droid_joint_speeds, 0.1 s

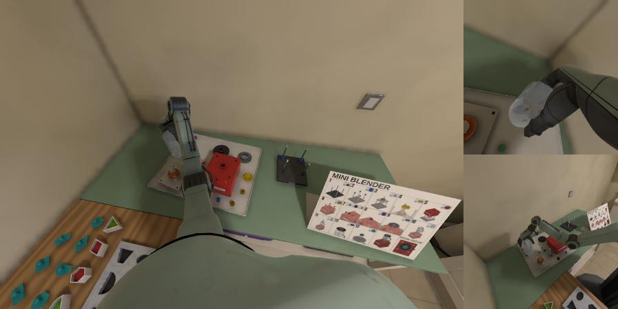R joints 11 48 75 18 -90 -27, 812 -55 188, 0 -1 -100, 93 37 0, 106, tips 20 -6 149, 31 123 150, 8 116 150, -14 51 67. Torso joints 646. Base. Head -29 49. Camera 99 -37 772, 57 -31 -76, -48 -88 0

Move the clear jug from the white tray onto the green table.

[-0.50, -0.15, 0.27, -0.65, 0.10, 0.95, 0.20, 0.000, 0.000, 0.000, 0.000, 0.000, 0.000, 0.000, 0.000, 0.000, 0.000, 0.000, 0.000, 0.000, 0.000, 0.000, 0.00, 0.00, 0.00]
